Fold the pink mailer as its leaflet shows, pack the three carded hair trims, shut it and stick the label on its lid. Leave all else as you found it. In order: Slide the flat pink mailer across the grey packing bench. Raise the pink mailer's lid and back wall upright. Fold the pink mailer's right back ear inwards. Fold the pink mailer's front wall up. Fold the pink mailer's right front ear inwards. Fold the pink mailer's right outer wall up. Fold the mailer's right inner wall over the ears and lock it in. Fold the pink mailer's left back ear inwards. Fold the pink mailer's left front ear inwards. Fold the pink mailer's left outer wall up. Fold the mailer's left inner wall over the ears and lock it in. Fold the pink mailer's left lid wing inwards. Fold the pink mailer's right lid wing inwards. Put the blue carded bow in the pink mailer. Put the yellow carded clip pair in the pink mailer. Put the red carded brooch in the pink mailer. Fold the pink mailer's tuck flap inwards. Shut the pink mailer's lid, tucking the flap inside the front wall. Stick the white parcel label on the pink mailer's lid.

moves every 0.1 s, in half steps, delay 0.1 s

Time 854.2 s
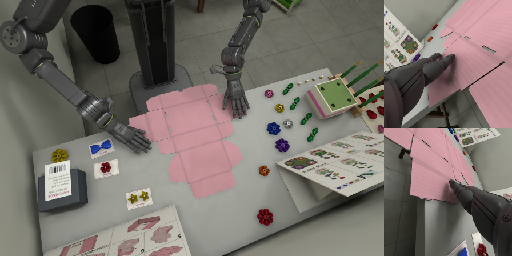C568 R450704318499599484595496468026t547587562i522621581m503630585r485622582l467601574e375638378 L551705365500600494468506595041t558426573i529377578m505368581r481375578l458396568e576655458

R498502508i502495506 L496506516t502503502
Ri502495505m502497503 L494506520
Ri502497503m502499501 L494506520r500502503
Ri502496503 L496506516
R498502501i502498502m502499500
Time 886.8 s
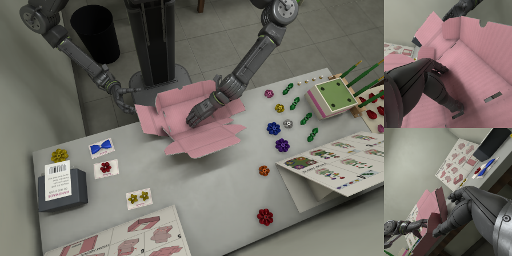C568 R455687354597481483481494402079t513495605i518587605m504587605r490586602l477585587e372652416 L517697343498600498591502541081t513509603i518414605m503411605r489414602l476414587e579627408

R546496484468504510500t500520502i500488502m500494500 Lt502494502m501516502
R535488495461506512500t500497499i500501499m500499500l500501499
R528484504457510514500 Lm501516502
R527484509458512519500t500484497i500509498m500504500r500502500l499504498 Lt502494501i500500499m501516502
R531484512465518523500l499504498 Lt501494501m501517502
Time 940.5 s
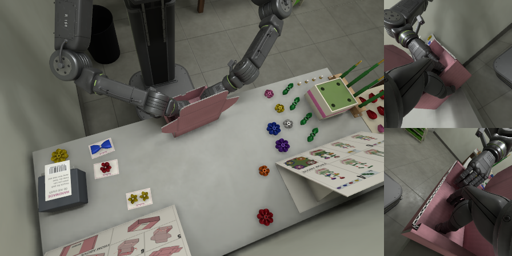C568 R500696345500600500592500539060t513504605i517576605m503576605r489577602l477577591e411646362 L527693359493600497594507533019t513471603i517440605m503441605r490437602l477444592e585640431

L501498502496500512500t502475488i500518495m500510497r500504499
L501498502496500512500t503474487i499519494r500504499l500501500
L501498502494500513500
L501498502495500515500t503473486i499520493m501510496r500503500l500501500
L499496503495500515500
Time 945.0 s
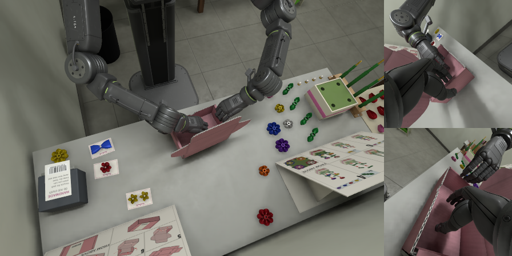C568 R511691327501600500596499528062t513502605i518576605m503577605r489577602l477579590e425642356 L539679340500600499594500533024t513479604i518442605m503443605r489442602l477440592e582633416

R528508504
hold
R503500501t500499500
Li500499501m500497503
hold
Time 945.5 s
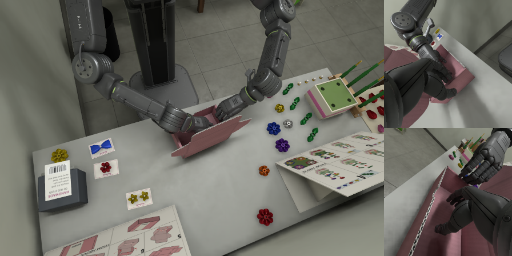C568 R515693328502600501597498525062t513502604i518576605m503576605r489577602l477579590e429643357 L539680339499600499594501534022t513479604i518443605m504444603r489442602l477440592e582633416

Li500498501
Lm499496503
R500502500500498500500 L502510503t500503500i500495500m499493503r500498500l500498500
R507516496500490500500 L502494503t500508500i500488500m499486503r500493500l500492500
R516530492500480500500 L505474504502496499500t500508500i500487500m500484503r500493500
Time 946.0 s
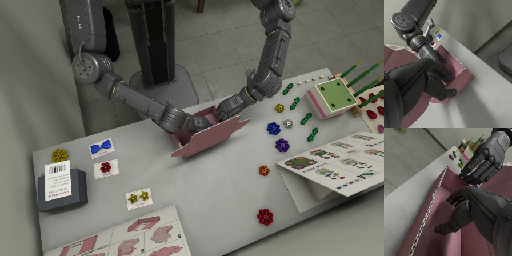C568 R516693328502600501597498526062t513502604i518576605m503576605r489577602l477579590e430643357 L540680340500600499594501534028t513481604i518439605m503442604r489439602l477438592e582633416

R516532492500480500500 L513466506504484500500i500493500m500484502
R509522499 L524466509504470500500i500499500m500498499
R499518503t498502500 L533478513504460500500i500503500m500504499
R497520502m500501500 L538488512504456500500m500506499
R496522500t497505501 L540492508505456501500
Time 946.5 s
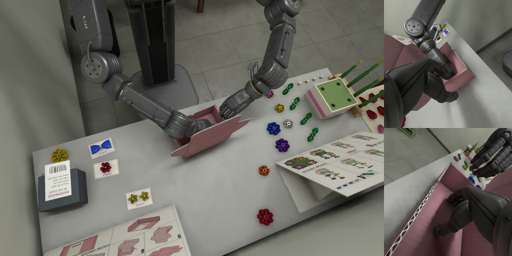C568 R518696327502600500594498534065t515499604i518577605m503576605r489577602l477579590e436642357 L545674342500600502586499552041t513487604i518434605m503432606r489434602l477433592e586631421

Rm501502501 L540494508505456501500
Rt496506501 L540496508505456501500
L540496508505456501500
Rt495507500 L538494509505456501500e521482531
Rt495508500m501503501 L539494511504456500500
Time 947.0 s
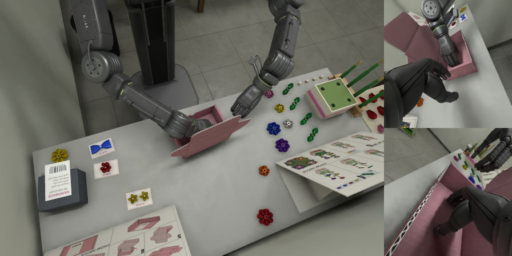C568 R518696327501600500594499534065t515499604i518576605m503576605r489577602l477579590e437642357 L552673344498600505567498574040t513487604i518434605m503434606r489434602l477433592e590630427

L541494510504454500500
Rt494509501m501503502 L540494508504454500500
L534496494505454501500
Rt493510501 L524496478507454503500
R497522502t493510500 L519498465505454504500
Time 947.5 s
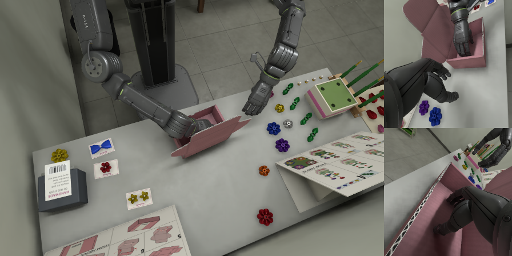C568 R518696327502600500594498534065t515499605i518577605m503576605r489577602l477579590e437642357 L561672344495600508536495593040t513487604i518434605m503434606r489434602l477433592e593627433

Rt493511500 L516498460505454504500
Rt496507500i500498500m500501500 L516498460505454504500
Rt498510500i500496500m500499500 L516496460505454504500
Rt498512501i500495500m500498500 L516496460503452505500
Rt498510501i500497501 L514498461503454505500
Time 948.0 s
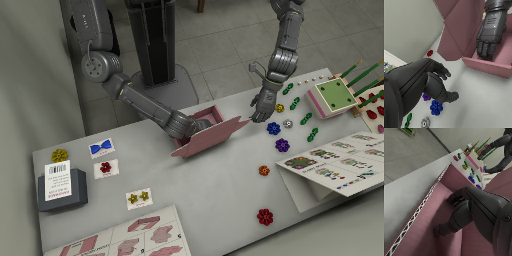C568 R518696327501600500594499534064t515499604i518576605m503576604r489577602l477579590e437642357 L564671336488599509504492600040t513487604i518434605m503434606r489434602l477433592e591628427

Rt498509501m500499501 L501500460503460505500
Rt498507501i500499501m500500501 L485504460504468502500
Ri500499500 L464506463503480501500
Rt498508501i500498500 L451508469
Rt498512501i500497500m500499500 L446508484499498503500
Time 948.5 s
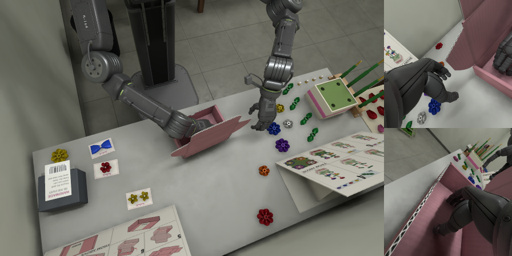C568 R518696327502600501594498534064t515498604i518575606m503575605r489577602l477579590e437642357 L562672329484598508483489598040t513487604i518434605m503434606r489434602l477433592e587630421

L449508501497500507500t500501500i500499500r500499500l500499500
Rt498511501 L457506526496498512500
L466502544494498518500t500502500i500498500m500498500r500497500l500497500
L470502555490498522500t500502500i500498500
L471502557487498524500e527506568
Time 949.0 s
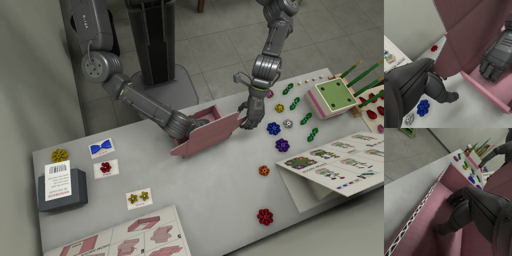C568 R518696327502600501594498534064t515499604i518575606m503575605r489577602l477579590e437642357 L552673333476597504482491598045t512488604i517430605m503433606r489432602l476430592e586633424

L477500542491500520500e520502553
L487498524
Li501506500
hold
L497502499500500500500i501507500
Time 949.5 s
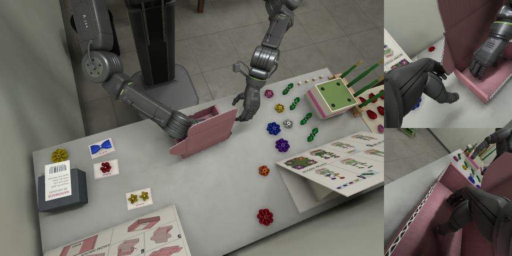C568 R518696327502600501594498534064t515499604i518575606m503575605r489577602l477579590e437642357 L549673339468595500482494598047t512489604i518428605m503432606r489431602l476430592e589633431

Li500507500
Li500507499
Li500506499
L493500504497500502500t500503500i500501500m500497500r500497500l500498500
L481498514490500506500
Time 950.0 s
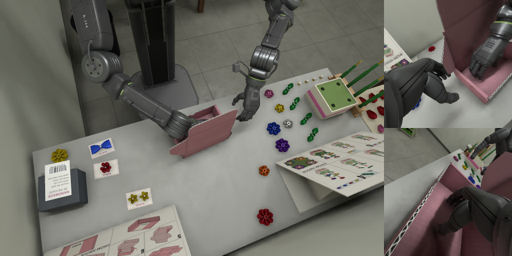C568 R518696327502600501594498534064t515499604i518575606m503575605r489577602l477579590e437642357 L548673339467595499482495598044t512490604i517434605m503432606r489431602l476429592e589634431

L468494520483502506500t500504500i501496500m500496499r500496500l501496500
L459492518478506499500t500504500i501496500m500497500r501497500l501497500
L458490507478508490500i501495500m500497500r501497500l501499500
L459490494481508484500t500504500i501494500m500496500r500496500l500497499
L463490485485508479500i501494500
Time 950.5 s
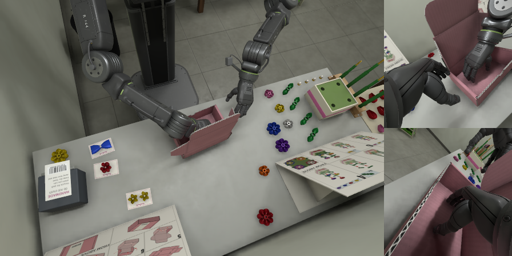C568 R518696327502600501594498534064t515499604i517575606m503575605r489577602l477579590e437642357 L542672341468594488485507599054t512494604i517428605m503427605r490426602l477425592e589636436

L465490477485506476500t500505500i501492500m500495500r500495500l500495498
L471492471486502473500m500497500r500497500l500497499
L472492465488500472500t500506500i502490499m500495500r500495500l500496498
L475492459494494471500t500503500r500497500
L478492448503486470500t500505500i502489498m500495500r500495500l500495498
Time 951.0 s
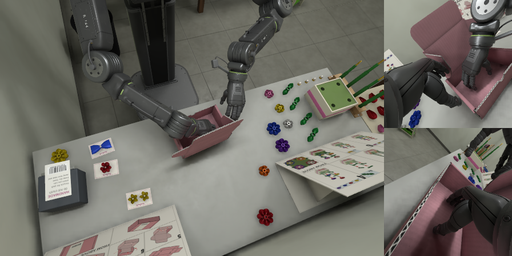C568 R518696327502600501594498534064t515499604i517575606m503575605r489577602l477579590e437642357 L536670336485597480490519598068t512501604i518421605m503421605r489420602l477421590e585639430

L483492440514478473500
L489490439525474483500i500491498e447484401
L495490442534476494500i500493499e457462402
L501492448539482502500i499496499m501498500e468444409
L505492457536490506500e478446429
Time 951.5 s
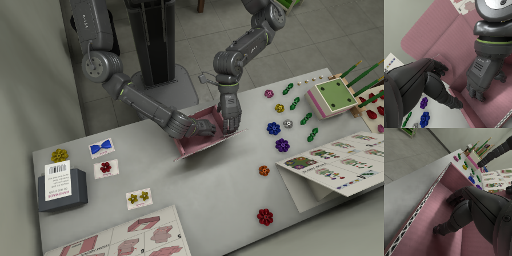C568 R518696327501600500594498534064t515499604i517575606m503575605r489577602l477579590e437642357 L534668325500600493477507597077t512505604i518413605m503417605r489416602l477416588e575639413

L505496474i500498499e486464457
L503500493505500501500e502486492
L498504515484502496500
L495508531470508493500
L496510544461514493500i501498500m500498500
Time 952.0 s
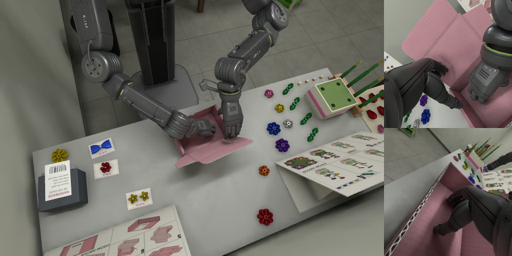C568 R518696327501600500594498534064t515499604i517575606m503575605r489577602l477579590e437642357 L534668323501600498475502597077t512505604i518414605m504417605r489416602l477416588e574633407

Rt498511500 L501510551465522500500
L506512560471526513500
L514512562483526526500i499500500
Rt498510501i500497500 L524514563496518535500i500501500
Rt498508501i500498500m500499501 L535512558506510541500m500501500
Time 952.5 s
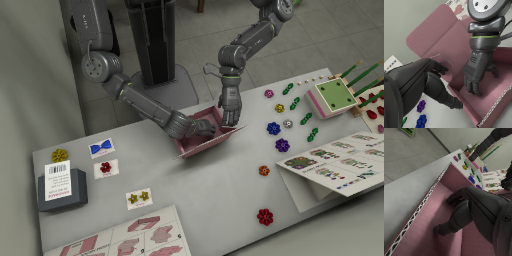C568 R518696327502600500594498534064t515499604i517576606m503576605r489577602l477579590e437642357 L535669333492598480488519597078t512505604i518414605m504416606r489416602l477416588e583636421

Rt498507501i500499500m500500501 L545510555513502541500i500501500
Rt498506501 L557504552518496538500i500501500
Rt498505500 L567498553521492531500
L565494545521492523500
Ri500501500 L543494528
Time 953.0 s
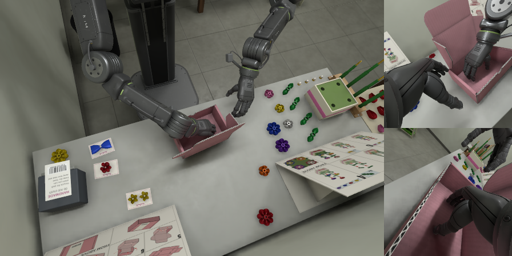C568 R518696327502600500594498534064t515498604i517575605m503575605r489577602l477579590e437642357 L545670345467594489484506599076t512505604i518416605m504417606r489416602l477416588e592631437

Rt498504501
hold
L500500500501500502500
hold
Rt498506500i501500500
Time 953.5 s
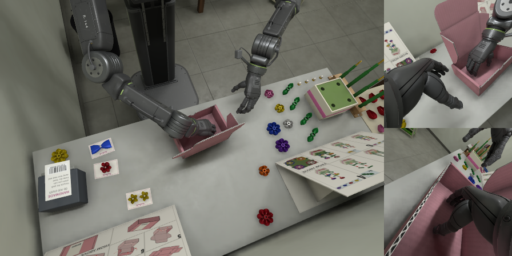C568 R518696327502600500594498534064t515498604i517575605m503575605r489577602l477579590e437642357 L549670348463593493483501598076t512505604i518416605m504417606r489416602l477416588e595627441

Rt498508500i500499500
R494520501 L497502499501500497500t500497500i500502500m500502500r500501500l500502501
R494498501t498507501i500500501r500501500 L489502505501508490500t500494500i500505500m500504500r500504500l500504502e502494496
R494472501t498505500i500497500m500498500r500498500l500498501 L479504512501518483500m500504500e501492490
R493434500t498510500i500492500m500494500r500492500l500493501 L472504519502526476500t500496500i500505500m500504500r500504500l500504502
R487398498t499510500i500491499m500490500r500489500l500489501 L469504526502530473500t500496500i500502500m500501499r500504500l500502501
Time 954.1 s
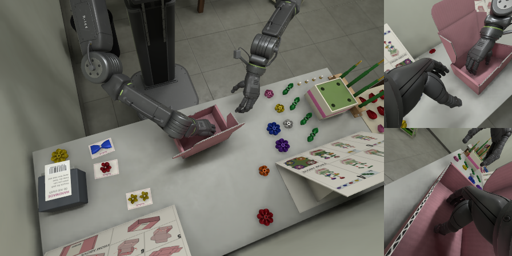C568 R518696327501600501594498534060t514503605i517575606m503576605r489577602l477578591e436642357 L548670348466594495486501599067t512500604i518420605m504420605r489419602l477420590e595627441

R469388491500504500500t500516499i500495500m500495500r500493500l500494500e455460471 L465502528501530471500t501488501i500506501m500503500
R446398481501512502500t500501500i500499500m500499500r500499500l500499500 L469504526501530471500t500498500i500501500m499500500
R421430466502522503500t500499500i500499500m500499500r500498500l500499500 L478504518501522478500t500502500m500502500
R401460457505532504500t501513498i500489499m500494500 L484502508502514487500
R390482450506538506500t500501500i500498500m500499500r500498500l500498500 L464502491499516491500m500501500
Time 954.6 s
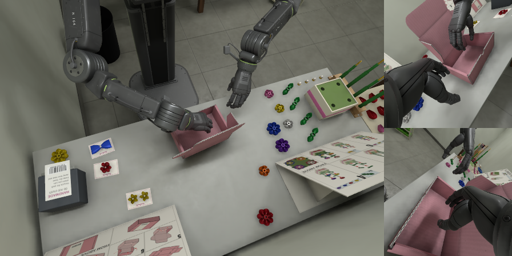C568 R511676323501600501596499529043t513512604i517567605m503569605r489569602l477570592e425635352 L543671353485599501507501600059t513494605i518424606m503422605r490423602l477421590e595626438

R385490448506542506500t500506500i500497500m500498500r500499500 L436504476498526489500
R385494448506542506500t499493501i500505500m500501500 L412506462494536487500
R386496447506544506500 L403506456493542485500
R396496448506544506500 L403508451493540485500
R412496451506544506500i500501500 L407506444494534487500e444512408
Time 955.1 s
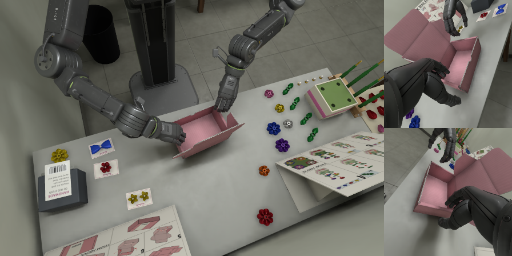C568 R488673313498600505600502500038t513515605i517565605m503566605r489566602l477568592e407633354 L531673348493600501526501597062t512497605i518423605m503423605r490423602l477421590e590630427

R441496454506544506500 L420508434497524490500
R470496458507546503500 L435510425497514495500
R495498461505546501500 L455522426
R510498463505546501500 L471538433
R519498465505546501500e523494488 L487556452
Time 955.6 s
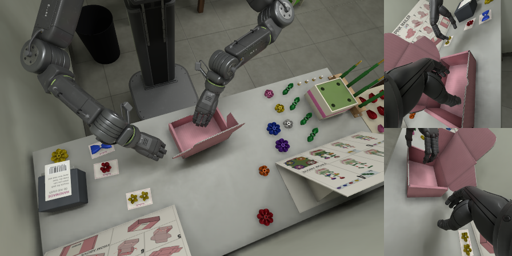C568 R476673303498599511595506468040t512513605i517566605m503566605r489566602l477568592e400631355 L515675334500600499542500591062t512497605i518423605m503423605r490423602l477421590e577632410

R519498465505546501500 L499570468
R520498467503546501500 L505578485
R519496465503546501500 L506578494
R519498465503546501500 L503558501
R518498468505544501500
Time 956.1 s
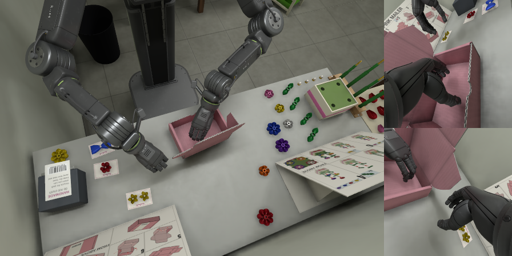C568 R480672294502599515577508436040t512513605i517566605m503566605r489566602l477568592e407631352 L514690326500600499543501591062t512497605i518423605m503423605r490423602l477421590e570639407

R512498477503534501500
R507498489
L502500503
hold
hold
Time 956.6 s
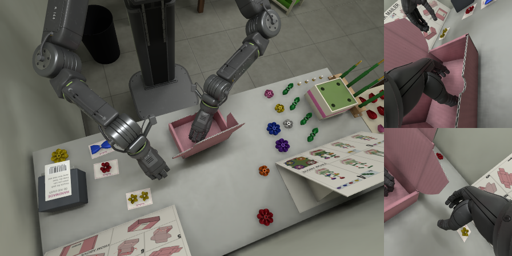C568 R482672290504598517564510424040t512513605i517566605m503566605r489566602l477568592e410630352 L514693327500600499542501591062t512497605i518423605m503423605r490423602l477421590e569639407

hold
hold
hold
R499498505 L500496504
hold
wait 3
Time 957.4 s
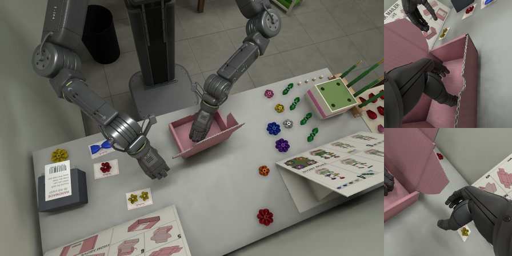C568 R482672291504599516564510424040t512513605i517566605m503566605r489566602l477568592e409630352 L514693327500600499542501591062t512497605i518423605m503423605r490423602l477421590e570639407

L499516503
R502498503 L499532503
R521502511 L499536503
R539504518 L501526502
R556508527 L502518503
R555508530502500499500 L502522503
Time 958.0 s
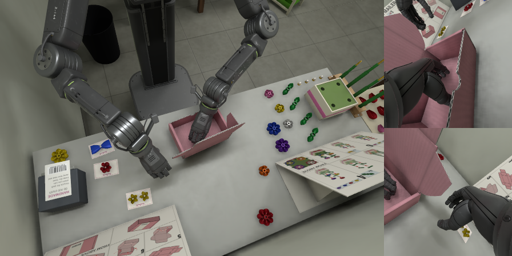C568 R484673292504599516564510424040t512513605i517566605m503566605r489566602l477568592e411631352 L514696327500600499542501591063t512499604i518423605m503424605r490423602l477421590e568641408

R537506538504500495500 Lt501499500
R512502547506500491500t500499500i500501500m500501500r500501500l500501500
R491500555511500487500
R480500559513500483500t500497500i500502500m500502500r500502500l500502500
R478498560512500477500i500502500m500502500r500502500l500502500 Lt502497501m501498501
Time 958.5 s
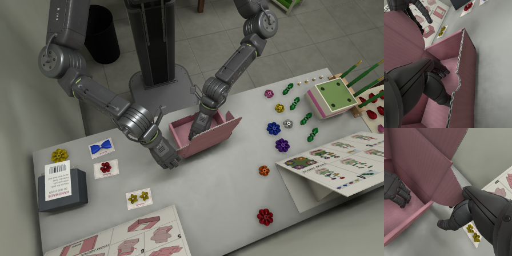C568 R490673301511597520564509424042t512513605i517567605m503567605r489567602l477569592e408635354 L513696327500600499542501591063t512500604i518424605m503424605r490423602l477421590e568641407

R480496559508500474500t500497500i501501500m500503500r500503500l500502500e433514532
R489492558503500475500t500496500i501501500m500504500r500504500l501502500
R497488553497498476500l500503500 Lt502496501
R509488546490494483500t500495500i501501501m500504500r500504500l500504500 Li499499500
R520490537482492490500i501500501l500504500 Lt502496501m501497502
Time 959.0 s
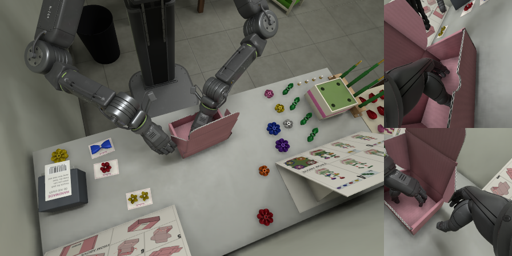C568 R487672312526594523564501424052t512508605i517574605m503571605r489571602l477572592e398637360 L514696327500600499542501591063t512500604i518424605m503424605r490423602l477421590e568641407

R528492527476492496500t501495500i502502501m500505500r500505500l500504499 L503522505t502495501
R535492519474492499500
R538492512473494505500t500495500i502505500m500505500r500505500l500504498
R541494506474496507500 Li500501500m500497501
R544494499473500509500t500495500i501508499m500505500r500505500l500506498
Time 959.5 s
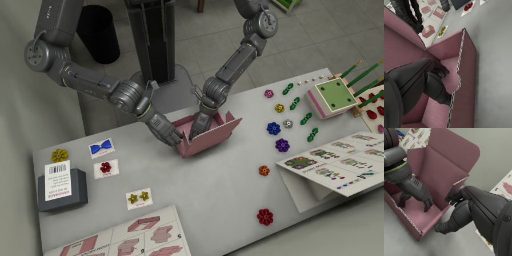C568 R492670317528595509568487428061t513502605i518576606m503576605r489577602l477576591e397640362 L514696327500600499542501591063t513499605i517423605m504424605r490423602l477421590e568641407

R546496495474504511500 Lt502495500m500496501
R550496486476512519500t500495500i501510498m500505500r500505500l499506497
R554496477482520525500i501509498
R554494470497526530500i501509498 Lt502494501
R548496466511526530500
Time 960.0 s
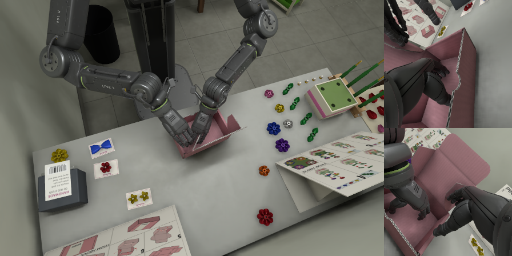C568 R503669314516598490565482426076t512495605i519584605m503583605r489584602l477581589e412642358 L514696327500600499542501591063t512499604i517424605m504423605r490423602l477421590e568641407

R539494467524520528500e593458460
R530496468530512526500i500503499e578444459
R519496477523506519500i500502499e553450468
R509500488512502509500
R494504506494500494500 Lm500497501
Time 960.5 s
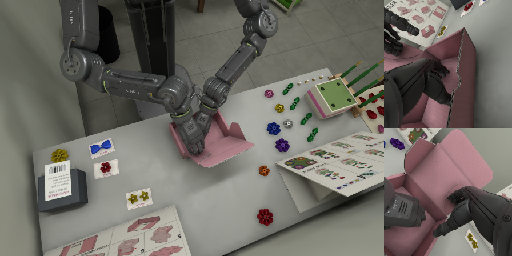C568 R509668309497600504558505418077t512495605i518584605m503583605r489584602l477581589e427634352 L514696327500600499542501591062t513498605i517424605m504423605r490423602l477421590e568640407

R483506518479496485500i501504499
R472508527472488477500i501503499 Lm499497501
R462506530474480473500
R453506531487474471500i500502500e399528538
R446506530502474468500i500501500e398514536
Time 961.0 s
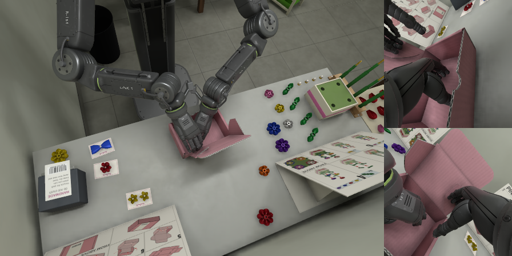C568 R506669312507599492561489422077t512495605i518586604m503583605r489584602l477581589e416638355 L514696327500600499542501591062t512498605i517424605m503423605r490423602l477421590e568640407

R439508523518480472500i499500500
R436508513530486477500i499499500
R429506503538496482500
R426502494541502487500i500499501
R418498484539506495500i500498501
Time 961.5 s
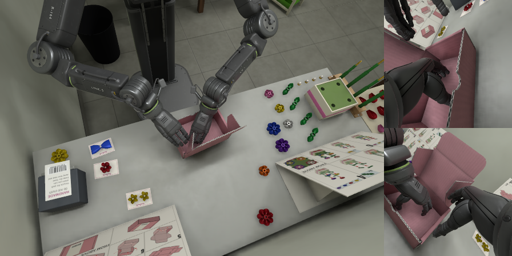C568 R494670317526596504568485429078t512495605i517586605m503584605r489584602l477582589e398638360 L514696327500600499543501590063t512498605i517424605m503423605r490423602l477421590e568641407

R416494481535508500500
R439494483524508502500
R466496490 Lt503494500
hold
hold
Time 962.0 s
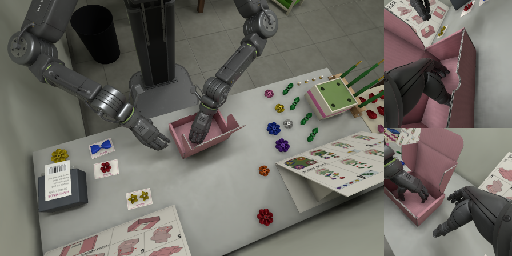C568 R480669314529593524564499423077t512495605i517584606m503584605r489584602l477582589e389633362 L514696327500600499543501591063t512499604i517424605m503424605r490423602l477421590e568641407

Lt503493501
hold
Lm500497502
hold
R502502496
hold
Lm500496501
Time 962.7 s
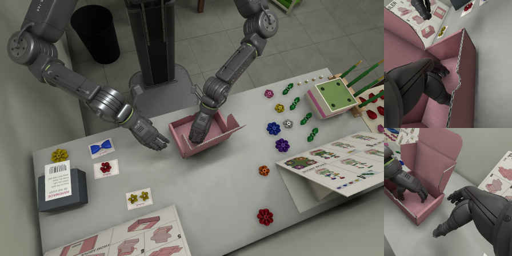C568 R480669314529593524564500423077t512495605i517584606m503584605r489584602l477582589e389633362 L514696327500600498543502590063t513498604i517424605m503423605r490423602l477421590e568641407

hold
R500502500 Lt503493501
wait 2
R465500519495506508500t500505500i500496500m500494500r500495500l500494502 L502504503t503496501i500497500m499493501r500497500l500498499
R431500540490512515500t500511500i500490500m500489500r500489500l500489503 L500482504t501494500i500503500m500500501r500502500l500502501
R401500557487518522500i500490499m500488500r500488500l500491502 L499448505t500495500i500505500m500504500r500504500l500505501e520478498
R394498560486520523500t500509499i500491499m500493500r500490500l500496500 L496412509498498501500t499496499i500507500m500508499r500508500l500508501e526464493
